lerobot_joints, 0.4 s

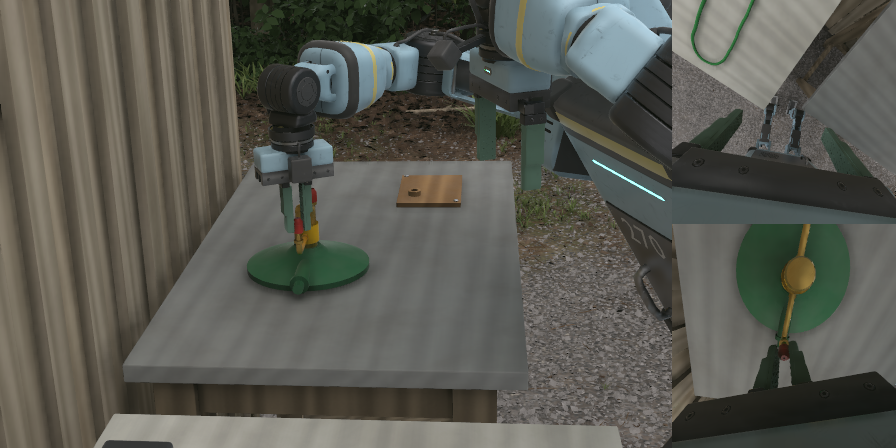R joints -45 113 80 101 96 -92 121, 496 -405 113, -1 0 -100, -100 -4 1, 15. L joints 154 24 -80 107 127 -102 89, 360 64 323, 0 0 -100, 0 -100 0, 110. Torso joints 362. Base. Camera 854 1164 693, -24 -91 -34, -96 27 -4
{"right_j1.pos": -45.5, "right_j2.pos": 112.5, "right_j3.pos": 80.2, "right_j4.pos": 100.9, "right_j5.pos": 96.3, "right_j6.pos": -92.5, "right_j7.pos": 120.9, "right_grip.pos": 14, "left_j1.pos": 153.7, "left_j2.pos": 24.2, "left_j3.pos": -80.1, "left_j4.pos": 106.9, "left_j5.pos": 126.8, "left_j6.pos": -101.7, "left_j7.pos": 89.4, "left_grip.pos": 100, "t1.pos": 361.7, "forward.pos": 0.0, "left.pos": 0.0, "turn_left.pos": 0.0}

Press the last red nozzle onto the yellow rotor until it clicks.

{"right_j1.pos": -47.0, "right_j2.pos": 113.1, "right_j3.pos": 78.5, "right_j4.pos": 100.8, "right_j5.pos": 95.0, "right_j6.pos": -90.4, "right_j7.pos": 121.1, "right_grip.pos": 0, "left_j1.pos": 153.6, "left_j2.pos": 24.1, "left_j3.pos": -80.2, "left_j4.pos": 106.6, "left_j5.pos": 126.7, "left_j6.pos": -101.8, "left_j7.pos": 89.2, "left_grip.pos": 100, "t1.pos": 361.7, "forward.pos": -0.1, "left.pos": 0.1, "turn_left.pos": 0.0}
